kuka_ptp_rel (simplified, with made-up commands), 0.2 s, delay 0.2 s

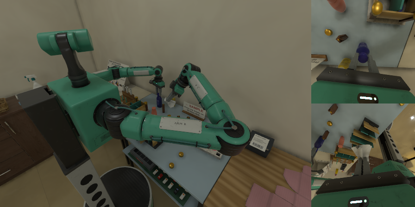R joints 91 65 -75 120 -52 88 112, 420 -220 321, -28 48 -83, -81 -59 -6, 3. L joints 79 23 -80 81 81 -95 50, 654 85 141, -4 0 -100, 14 99 0, 29. Torso joints 660. Base. Camera -124 -667 772, 58 59 -56, 69 -72 -6

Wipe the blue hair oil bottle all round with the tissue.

R: GRIP(3.8)
L: GRIP(0.0)
